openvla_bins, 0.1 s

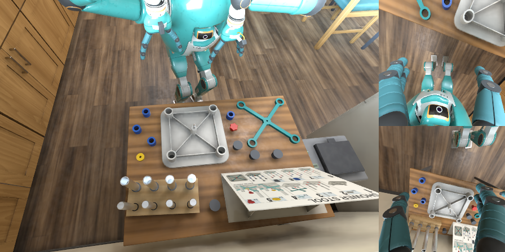R -107 -287 665, -4 45 89, 92 -34 21, 126, tips 0 -75 146, 12 74 147, -12 74 147. L 160 -309 765, -4 44 89, -92 34 -21, 126, tips 0 75 145, 12 -74 147, -12 -74 147. Base. Camera 787, 4 -45 -89

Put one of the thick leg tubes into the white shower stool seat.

128 128 128 128 128 128 255 128 128 128 128 128 128 128 128 128 128 128 128 128 128 128 255 128 128 128 128 128 128 128 128 128 128 128 128
